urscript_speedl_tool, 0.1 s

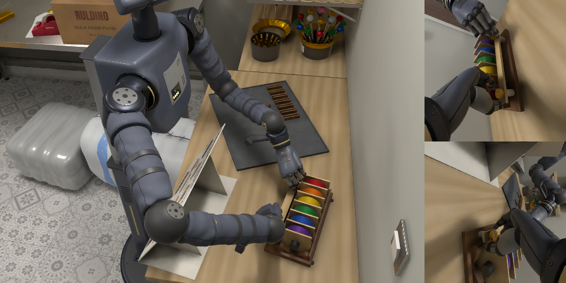R 143 1097 740, 42 90 15, -35 0 94, 25, tips 18 17 125, 15 72 125, 7 43 74, -10 40 66, -21 39 59. L 231 1093 923, 44 90 0, 0 0 100, 20, tips 15 -22 124, 15 -71 126, 7 -43 74, -10 -41 66, -21 -39 60. Base. Camera 1170, -3 69 72, 100 4 0

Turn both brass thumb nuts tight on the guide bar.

speedl(in_tool([0.000, 0.000, 0.000, 0.00, 0.00, 0.00]), a=5) # right
rq_move(231) # right
set_thumb([-0.002, 0.011, 0.001]) # right
set_index([0.000, 0.000, 0.000]) # right
set_middle([0.000, 0.000, 0.000]) # right
set_ring([0.000, 0.000, 0.000]) # right
set_little([0.000, 0.000, 0.000]) # right
speedl(in_tool([0.003, 0.002, -0.001, 0.00, 0.00, -0.04]), a=5) # left
rq_move(203) # left
set_thumb([0.000, 0.000, 0.000]) # left
set_index([0.000, 0.000, 0.000]) # left
set_middle([0.000, 0.000, 0.000]) # left
set_ring([0.000, 0.000, 0.000]) # left
set_little([0.000, 0.000, 0.000]) # left
set_base([0.000, 0.000, 0.00])
